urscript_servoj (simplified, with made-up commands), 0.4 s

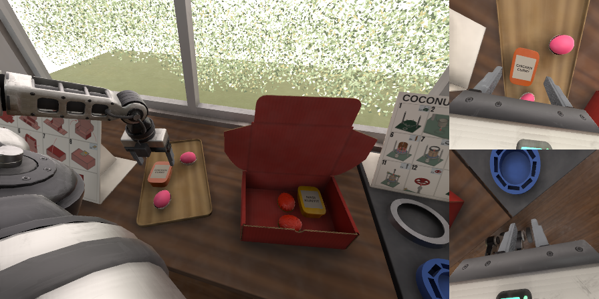R joints 102 64 -111 129 -102 74 -114, 372 -236 148, 18 0 -98, 0 -100 0, 31. L joints 55 104 -80 113 -101 58 -126, 297 511 88, 14 11 -98, 63 -77 0, 88. Torso joints 373. Base. Head 42 40. Camera 103 56 515, 57 51 -65, 66 -75 0
right: servoj([1.7849, 1.1203, -1.9433, 2.2536, -1.7751, 1.2969, -1.9819])
right: rq_move(184)
left: servoj([0.9536, 1.8111, -1.3965, 1.9720, -1.7650, 1.0106, -2.1970])
left: rq_move(52)
set_torso([0.373])
set_base([0.000, 0.000, 0.0000])
set_head([0.7248, 0.7045])

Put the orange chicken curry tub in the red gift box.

left: servoj([0.9000, 1.7381, -1.4532, 1.9025, -1.8219, 0.9136, -2.1650])
set_base([0.000, 0.000, 0.0002])
